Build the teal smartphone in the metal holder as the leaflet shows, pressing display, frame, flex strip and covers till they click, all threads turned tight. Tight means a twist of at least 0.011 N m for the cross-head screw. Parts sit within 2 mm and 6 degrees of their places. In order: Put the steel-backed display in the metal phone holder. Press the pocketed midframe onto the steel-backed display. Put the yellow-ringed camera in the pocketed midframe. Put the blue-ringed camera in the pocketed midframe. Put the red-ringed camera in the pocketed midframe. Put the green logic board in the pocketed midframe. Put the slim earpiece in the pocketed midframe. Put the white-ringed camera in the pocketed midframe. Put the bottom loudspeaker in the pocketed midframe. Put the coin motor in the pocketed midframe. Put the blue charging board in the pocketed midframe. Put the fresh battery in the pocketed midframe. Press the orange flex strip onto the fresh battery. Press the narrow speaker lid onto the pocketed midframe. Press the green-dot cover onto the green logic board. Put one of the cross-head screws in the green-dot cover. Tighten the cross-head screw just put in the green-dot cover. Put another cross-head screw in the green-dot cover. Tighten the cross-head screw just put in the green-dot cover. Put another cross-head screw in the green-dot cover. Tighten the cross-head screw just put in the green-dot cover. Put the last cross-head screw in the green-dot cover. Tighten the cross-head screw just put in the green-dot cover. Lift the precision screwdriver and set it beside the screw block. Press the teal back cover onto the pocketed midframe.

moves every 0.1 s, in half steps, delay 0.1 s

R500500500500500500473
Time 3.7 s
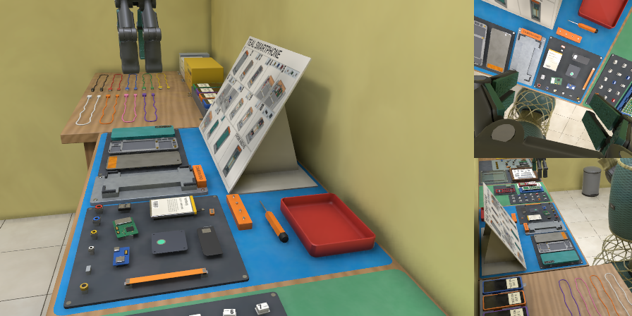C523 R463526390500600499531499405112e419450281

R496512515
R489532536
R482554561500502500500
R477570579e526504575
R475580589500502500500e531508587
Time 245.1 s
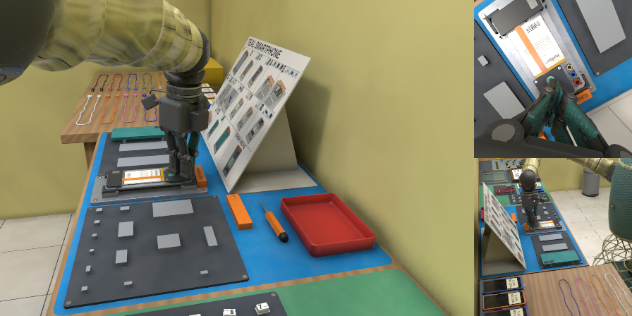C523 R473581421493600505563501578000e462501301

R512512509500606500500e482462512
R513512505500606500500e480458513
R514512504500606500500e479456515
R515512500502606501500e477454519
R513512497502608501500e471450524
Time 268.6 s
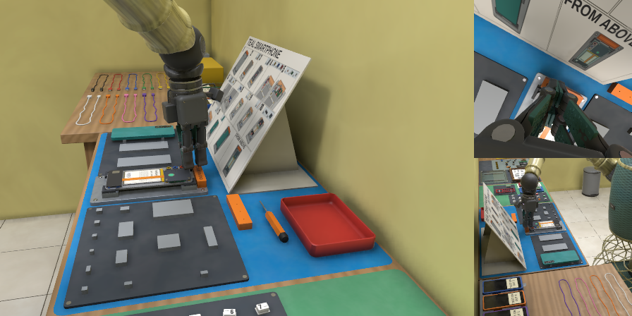C523 R478581430507600502534500406000e446474323

R498508485499620498500e447448554
R493506486499622498500e444450556
R491506487500622500500e443456560
R488506489500620500500e443460562
R486506492498620499500e442466564
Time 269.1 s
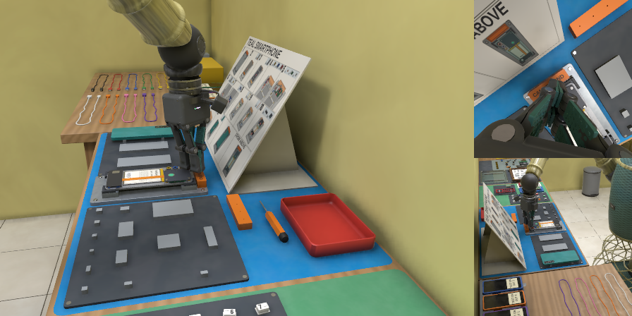C523 R477581426505600494431499428000e432461336

R487504495498604499500e451472555
R492498498498558499500e470484529
R498492499e487492509
Re496496501
hold
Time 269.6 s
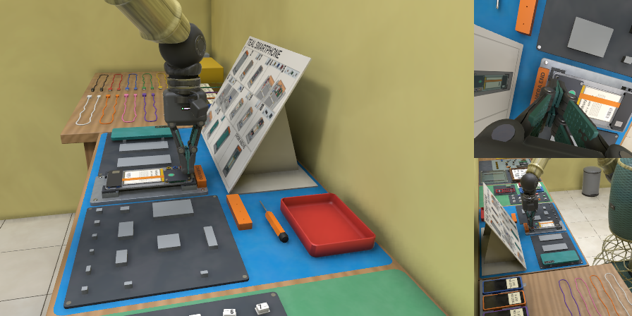C523 R475580425501600491402499478000e423455346

hold
hold
R505498503501452498500e523512475
R513498507501402498500
R516500508500384500500e556534442
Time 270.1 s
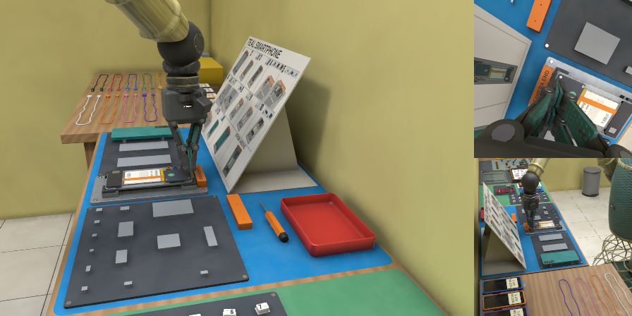C523 R475580426504600491411500454000e424455344

R512502511499382502500e559540441
R507502514500382500500e558544445
R504500516500382500500e555548446
R502500517502384501500e552550450
R498502516502386501500e549554455
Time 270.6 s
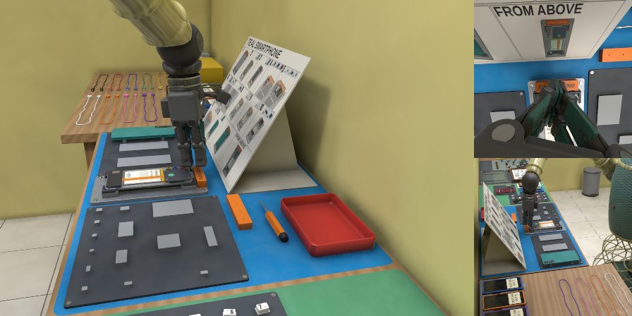C523 R478580429508600499502499400000e440466329

R494502515500390500500e545554460
R490502514500392500500e544556464
R489500512500392500500e542556467
R487502509500392500500e537556470
R484502506502392501500e534556474
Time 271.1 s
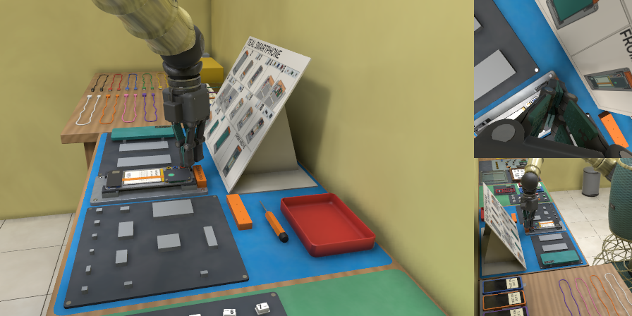C523 R476580433504600507587500451000e452481318

R483502502501392502500e531554477
R484500500500394500500e527552482
R486500498500396500500e526552486
R485500494500396500500e523548490
R488502491502396501500e519542490
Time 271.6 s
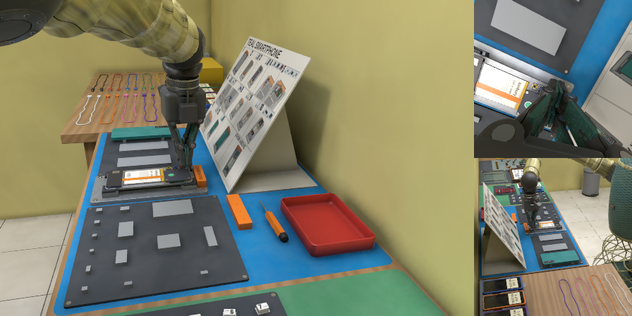C523 R471580433496600507588501547000e460496313

R488502489502396501500e517540492
R490500489500398500500e516538496
R493500488500398500500e515536500
R497500487500396500500e513534499
R500500484500396500500e511530499
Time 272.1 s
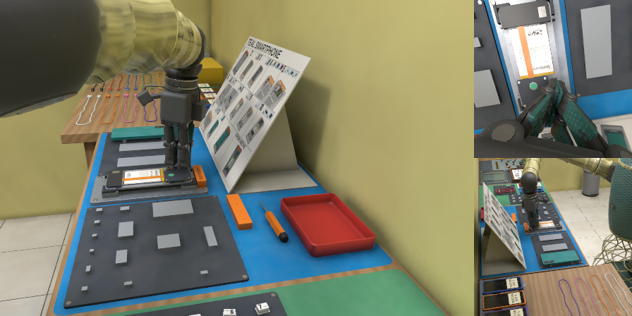C523 R469580430491600500510500599000e465506311

R502504486500406500500e508526500
R502508494499444502500
R500514500500492500500
R498510508500546500500
R497510512498586499500e495484503
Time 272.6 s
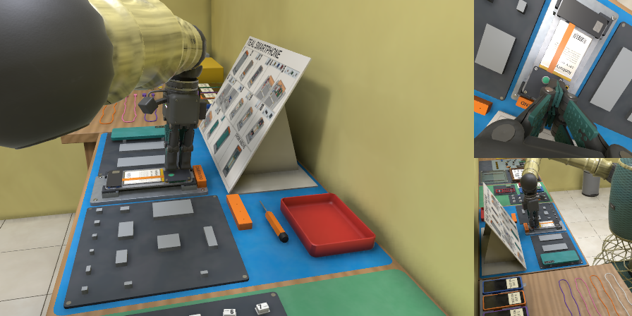C523 R469581428492600497464500593000e466511310

R500510515498602501500e493480502
R502510515499606502500e491474504
R504510516500606500500e489470503
R507510514500606500500e486466505
R509510513499606502500e486466507
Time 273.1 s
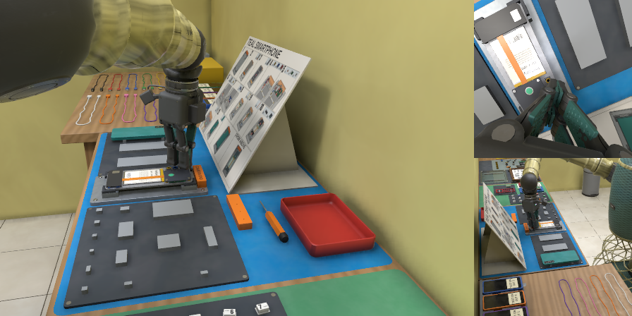C523 R470581432493600504554500584000e464504311

R510510509499606502500e483464508
R513510507500606500500e480458511
R514508504500606500500e478456513
R514508502500606500500e477454517
R513508499500608500500e474450520
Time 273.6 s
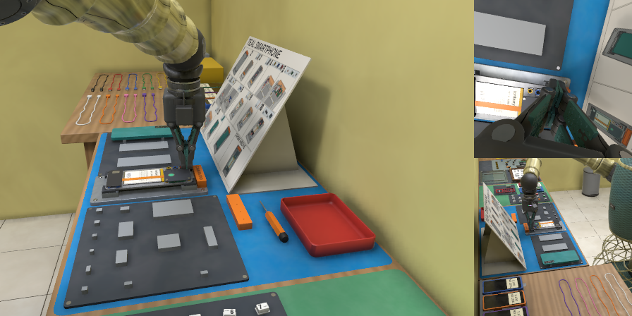C523 R474581433499600508600500503000e459493314

R513508497500608500500e469448523
R512508493500610500500e466446528
R509508490500612500500e463444532
R507508489500612500500e460444535
R503508488500612500500e456446542
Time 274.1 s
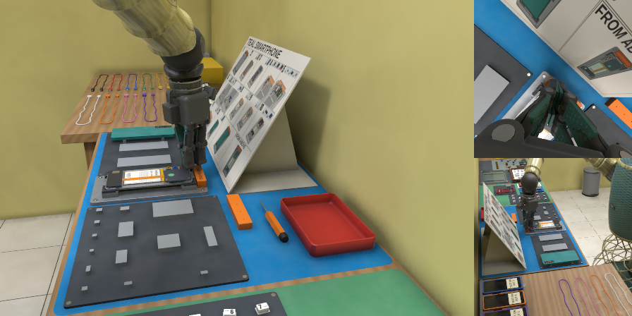C523 R477581431506600504555500417000e450479320

R502508486499614498500e453448546
R498508485499618498500e450448551
R495508486500622500500e447450554
R491506487500622500500e446454558
R488506489498622499500e443458560
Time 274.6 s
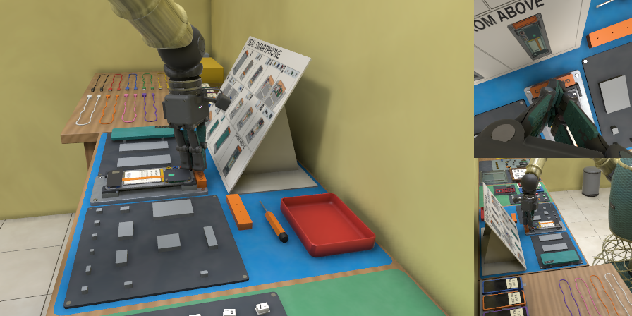C523 R477581427506600496453499412000e438465331

R486506492498622499500e443462562
R485504494498610499500e449468555
R490498497499566498500e467480533
R496492499499524498500e485490511
R501492498500506500500e493496502
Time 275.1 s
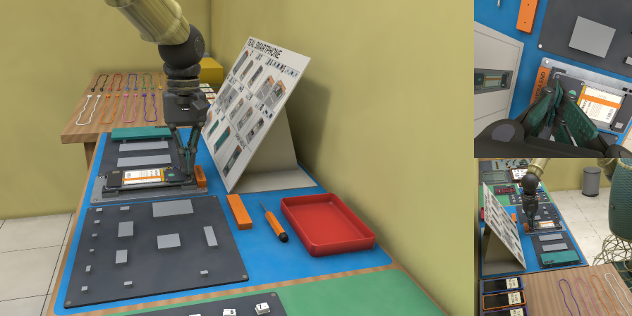C523 R474581425502600491403500477000e425456344

hold
hold
hold
R507500504500450500500
R513500507500400500500e547526452
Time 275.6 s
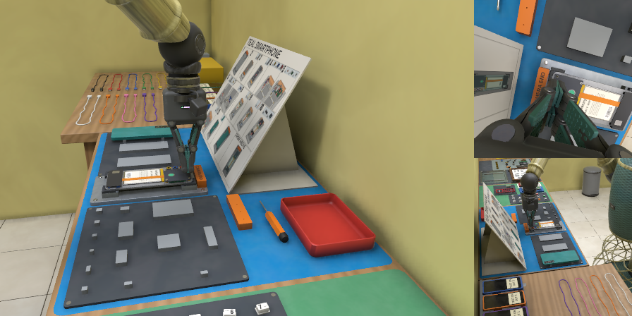C523 R475580425502600491403499474000e424455344

R514500508500384500500e559536441
R512500509500382500500e556540442
R508500517500382500500e553546448
R506502518500382500500e552550450
R502502515502384501500e549550453
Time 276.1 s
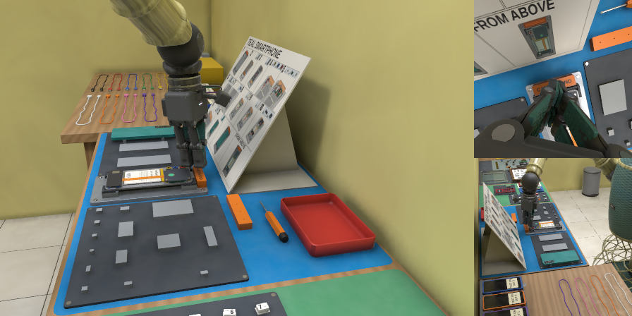C523 R478580429508600497480499402000e438465331

R496500515502386501500e548552457
R492500514500390500500e545554460
R490502514500392500500e542556465
R489502512500392500500e539556469
R487502509500392500500e536556472
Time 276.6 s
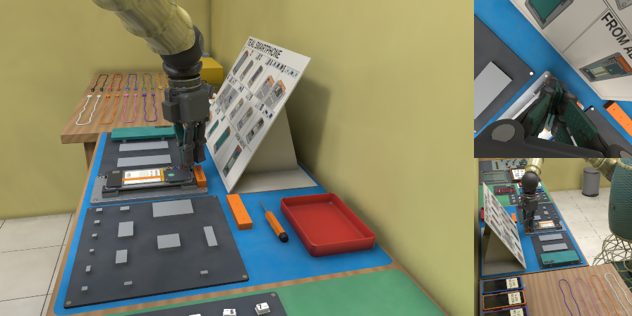C523 R476580432505600506575500434000e451479319

R486502507502394501500e531554475
R485502502501396502500e528552478
R484500500499396502500e527550484
R484500498500396500500e524548488
R485502496500398500500e521546489
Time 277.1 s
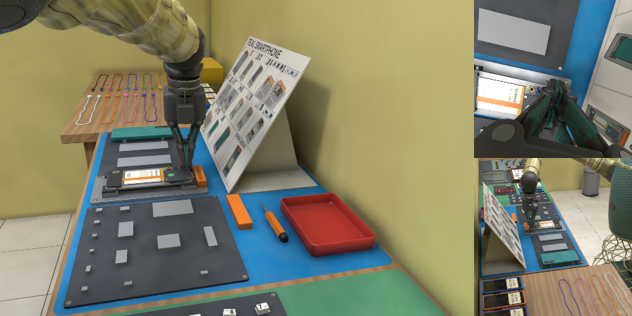C523 R472580433497600508596501528000e459494313

R488500491502398501500e519544490
R488500489502396501500e517540492
R491502487500396500500e514536495
R493500488500398500500e513534499
R497500487500398500500e513534499
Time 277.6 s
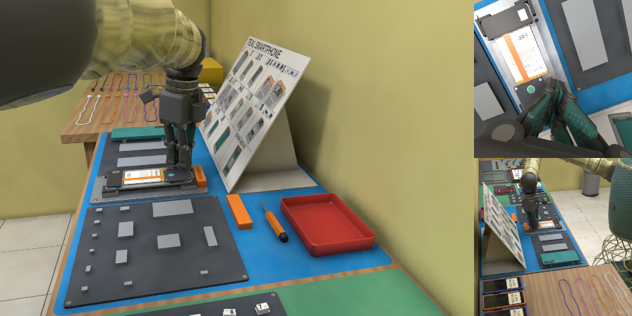C523 R470580430491600502531501595000e464505311

R500500485500396500500e511530499
R502502486500404500500e508526500
R500508492499440502500
R500514500500486500500
R498510508500540500500
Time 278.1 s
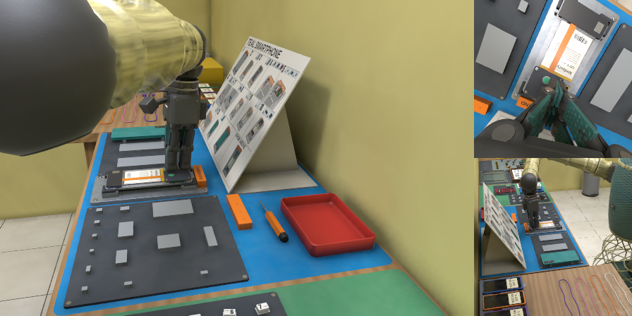C523 R470581427492600496458500591000e467513310

R496510514500582500500e496486501
R500510516499602502500e493480502
R502510515499606502500e491474504
R504510516498606501500e489470503
R507510514500606500500e488470505
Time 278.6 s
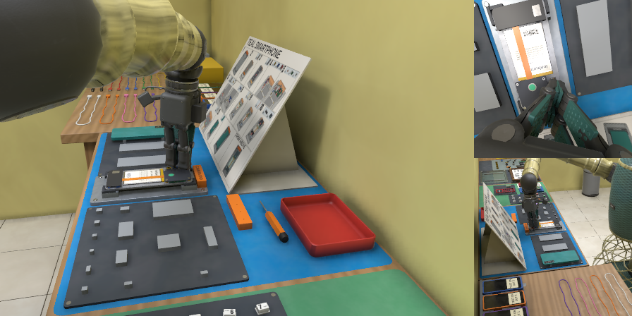C523 R470581431492600502535501594000e465507311

R509510513500606500500e486466505
R512510509500606500500e485464509
R513510507499606502500e483460510
R513510505500606500500e480458513
R514510502500606500500e478456515
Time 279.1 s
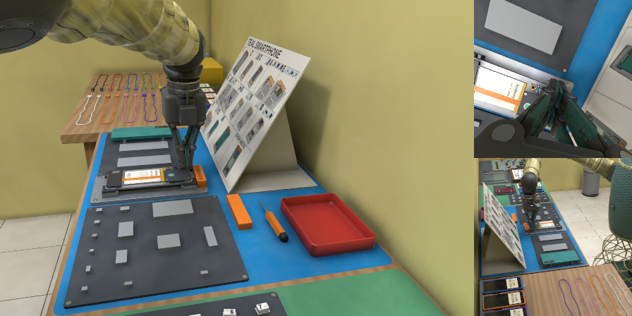C523 R473581433498600508597501524000e461497313

R515510500500606500500e475452518
R513508497500606500500e472450522
R512508495500606500500e469448525
R510508492500608500500e466448528
R509508490501610498500e462446534
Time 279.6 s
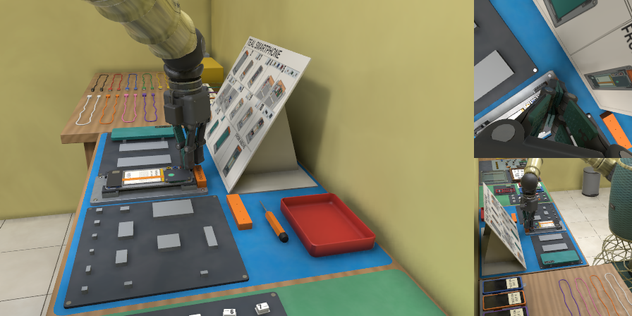C523 R477581432505600506574500433000e453484318

R505508487501612498500e459446537
R504508486500614500500e456446542
R500508485500616500500e454448548
R495508486498616499500e452452552
R493508488498618499500e449454555
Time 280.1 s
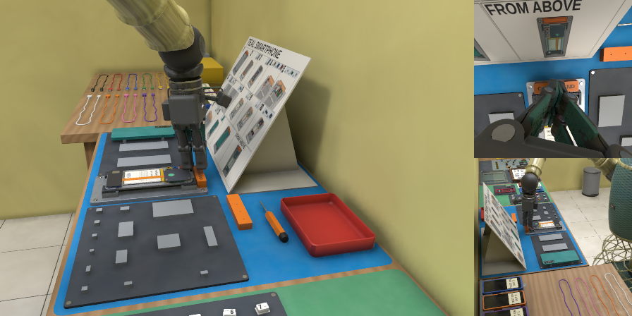C523 R478581428507600498479499402000e442469327

R488508489498620499500e446456556
R486506490499622498500e446460558
R485506494499618498500e446464558
R488500497498582499500e463476540
R496494499500534500500e481488516
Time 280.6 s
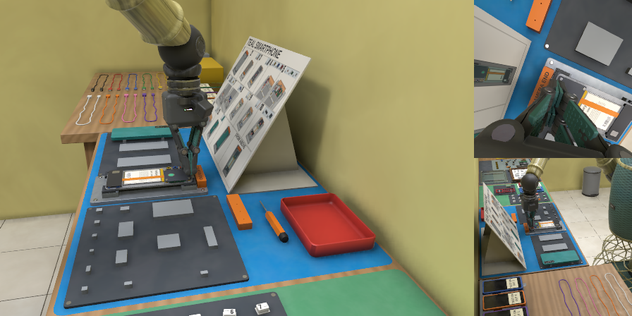C523 R475581425502600491404499471000e428458340

R502492499
R500494500500502500500
hold
hold
R506500500500450500500e523514475
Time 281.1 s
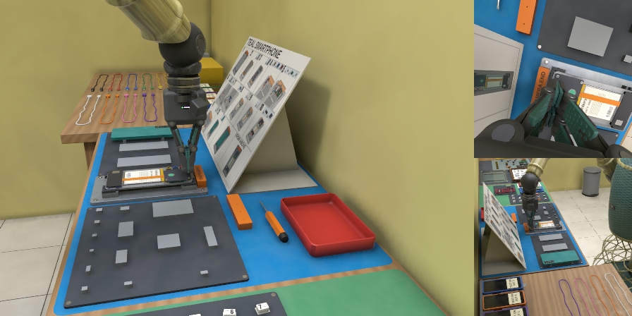C523 R474580425501600491402499478000e426456342

R512498503500400500500e546528452
R515500506500384500500e554536444
R513502512500384500500e555542448
R508502517500384500500e552546451
R504500516502386501500e549548453
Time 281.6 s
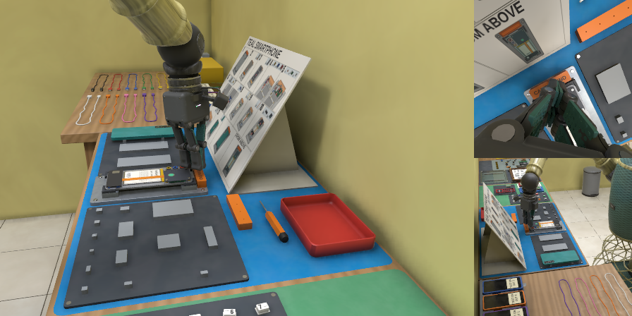C523 R477580427507600495458499409000e437464332

R500500516502386501500e547550454
R498500516500388500500e545552460
R494502515500390500500e543554463
R492502514500390500500e540554467
R489502512500392500500e537554470
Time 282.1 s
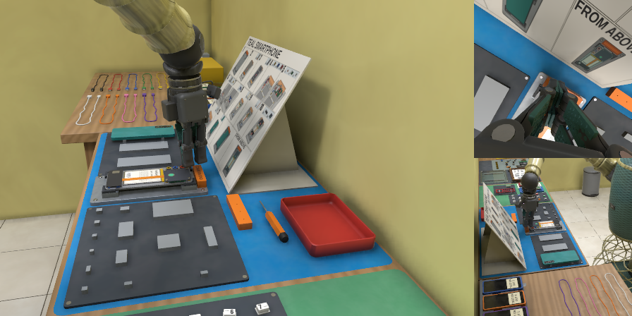C523 R477580432507600504559499419000e449477320

R487502509502394501500e534554472
R484502506502394501500e531554475
R483500502500394500500e528552480
R484500500500396500500e527550484
R486502498500398500500e524548488
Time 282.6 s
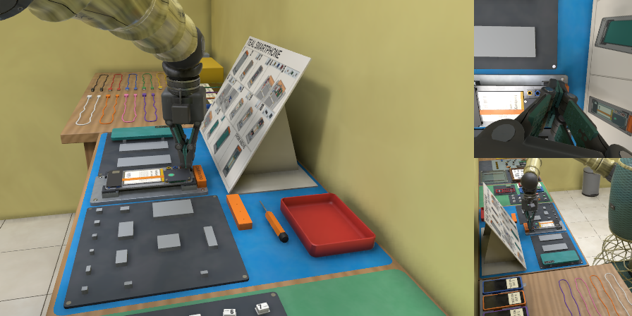C523 R473580433499600508600500506000e458492313

R487502495499398502500e521546491
R487500493499396502500e518544492
R488500491502396501500e516540494
R490502489502396501500e514536495
R493500486500398500500e513536497
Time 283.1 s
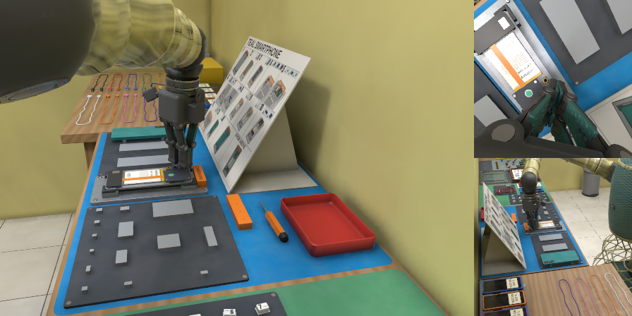C523 R470580431492600504551501586000e464504311

R496500484500398500500e511532499
R498502485500396500500e510530501
R501500488500402500500e508524500
R502508492500436500500
R501516498500480500500
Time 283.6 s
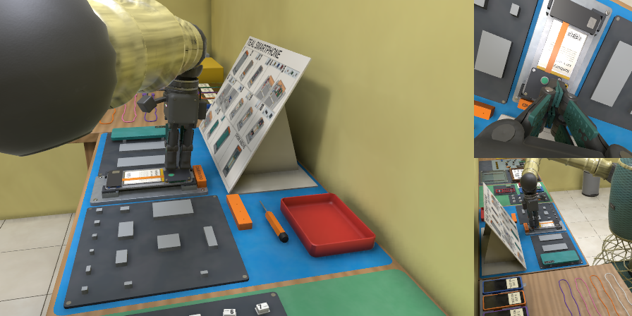C523 R470580428492600496462500593000e467512310

R497514505500534500500
R497514512498580501500e496488501
R498514514498602501500e495486503
R500514515499606502500e493480502
R504514516499606502500e491476502
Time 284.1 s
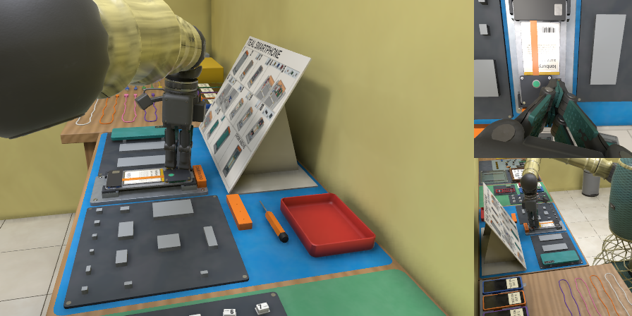C523 R469581430492600501514501599000e466510310

R507514514499606502500e488470505
R509514513499606502500e488468505
R512514509499606502500e486468505
R513514507500606500500e485466509
R513514505500606500500e483462510
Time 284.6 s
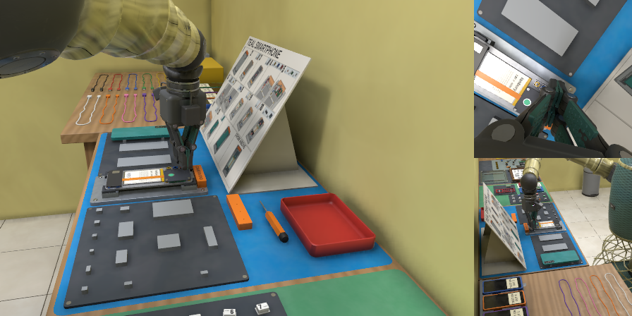C523 R472581433496600507590501544000e462500312

R514512502500606500500e480456513
R515512500500606500500e477454517
R513512497500606500500e475452518
R514512493500606500500e472452522
R513512491500608500500e469450525
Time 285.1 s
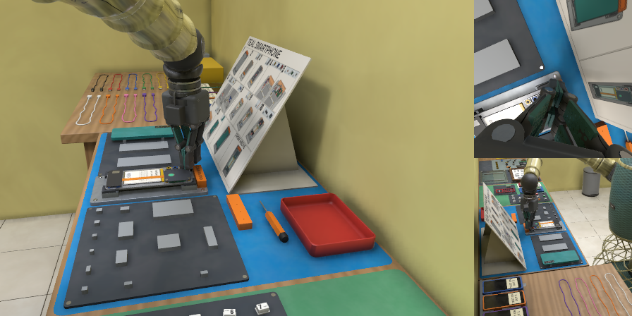C523 R476581433504600506587500450000e456488316

R509512488501608498500e465448530
R507512487501610498500e462448534
R504512486498610499500e461450539
R502512486498612499500e457450545
R498510485499614498500e455450546
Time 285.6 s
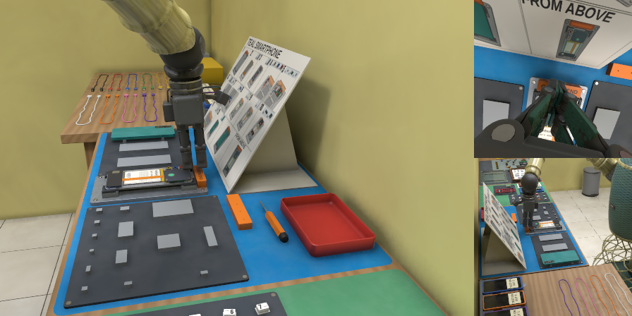C523 R478581429507600500504499400000e447474323

R493512486499618498500e452452550
R491512487498620499500e449454555
R488510489498622499500e448458557
R486510492499622498500e446462558
R489504495499590498500e457472545
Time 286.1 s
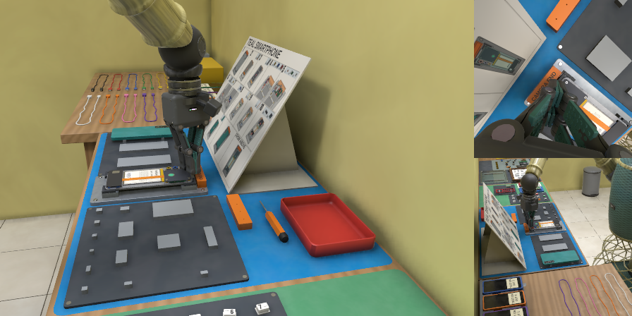C523 R475581425503600492413499451000e434462335

R496496499498542499500
R500492500
hold
hold
hold
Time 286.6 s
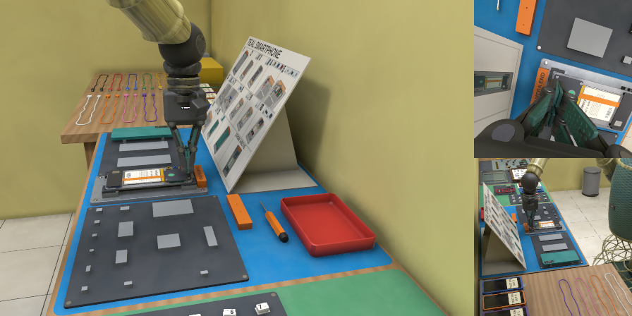C523 R474580425501600491402499478000e428458340

hold
R500494500
R501486498500500500521
R509470490
R518458478501500498500
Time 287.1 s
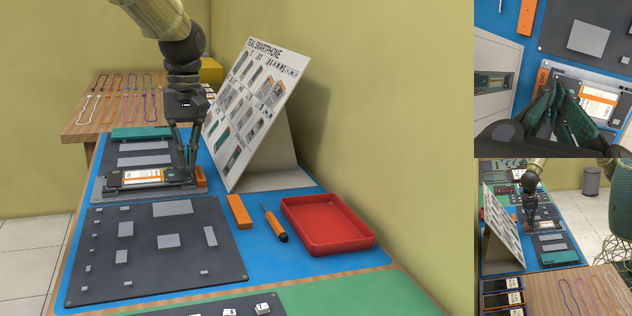C523 R475578425501600491402499478014e428457340

R542468451502500499500e505492448
R563488425505498497500e522504429
R576500412505498497500e526508422
R577500410505496497500e522510423
R574498412505496495500e520512423
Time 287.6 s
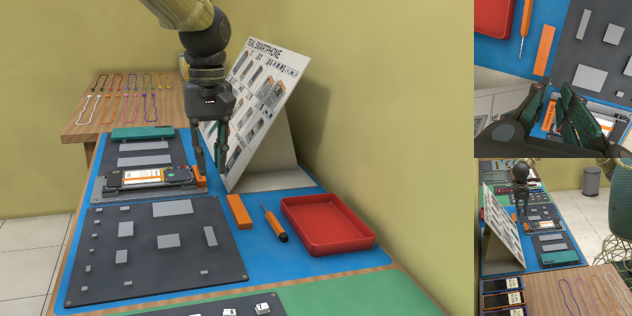C523 R490573408503600494403502477021e430456325

R575500408505496495500e519516420
R577502409505498495500e518518422
R576502412505498495500e517522426
R571506419505496495500e517522436
R560516427e518524447
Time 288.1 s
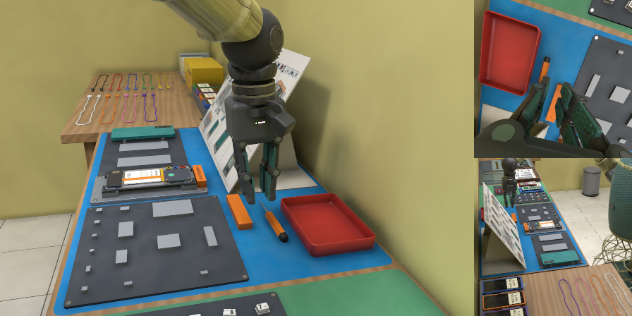C523 R511573384507600501404507474021e436461303

R537530454502500499500
R515540483501500498500
R502526499
hold
R499498502
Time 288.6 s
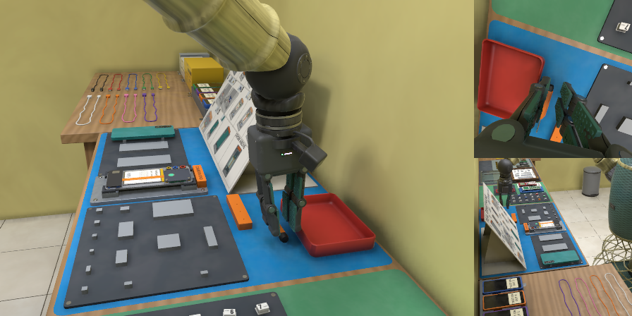C523 R518580375508600502404508473021e440466297

hold
hold
hold
hold
R499498502
hold
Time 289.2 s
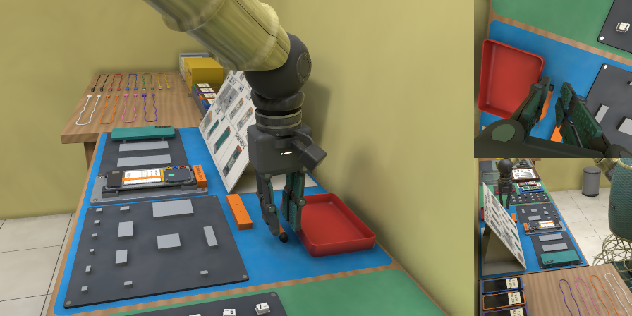C523 R518580375508600502404509473021e440466297

hold
hold
R498508501
R499516504
R503520503500498500500
R506520502
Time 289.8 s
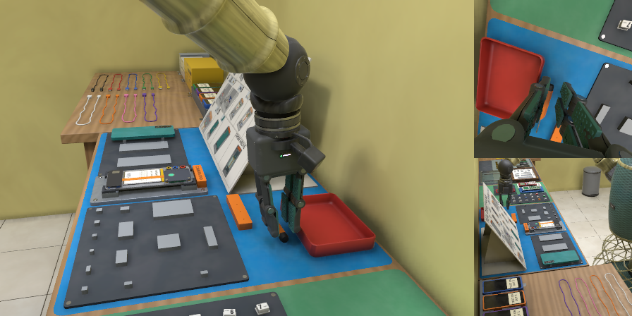C523 R517581376508600502404509473021e440466298

R506518502
R505516503e510512503
R503516503e508512500
R502516501
R500510500
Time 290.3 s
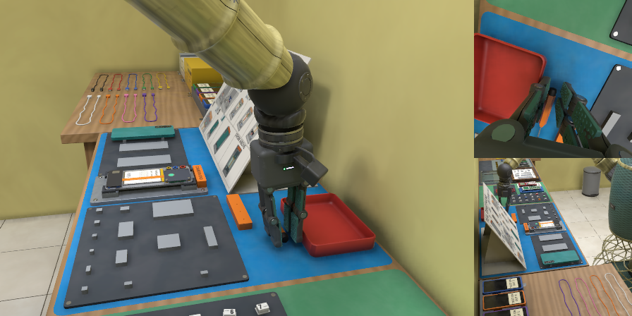C523 R519586376508600502404509472021e443469299

hold
hold
R500500500500500500491
hold
hold
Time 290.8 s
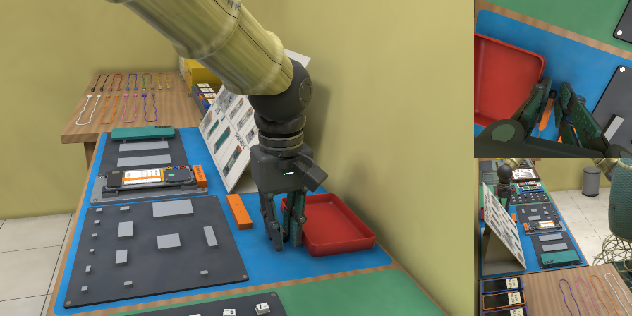C523 R519588376508600502404509472015e443470299

hold
R498498499498500499500
R499498502489502495495
R500496506477502492500
R498496508471502492500
R498500508469502492500e486482587
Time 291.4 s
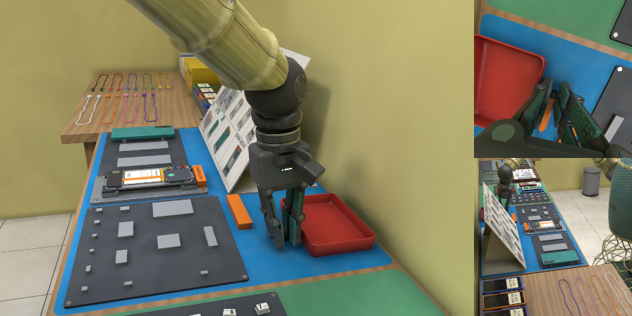C523 R519587377511599495404509472015e442467306

R499502502475502493500
R497502503481502495500
R498500501
hold
hold
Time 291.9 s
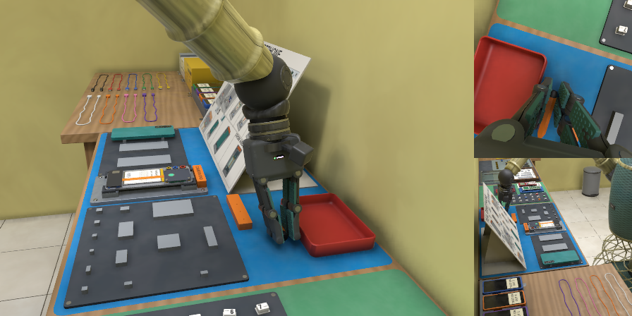C523 R519587378516596476404509472014e439464322

R500492500
R500480500
R496460499
R489450495498500499500e479478486
R459456481495502503500e470468482
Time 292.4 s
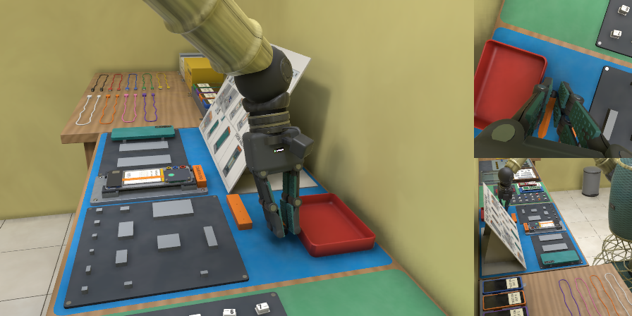C523 R519582378516596476404509472013e437462321

R430472465491504504500e457456483
R410484456488504505500e452454487
R402494454486504507500e450458493
R404502456486504507500e453462496
R414506459486504505500e461468498
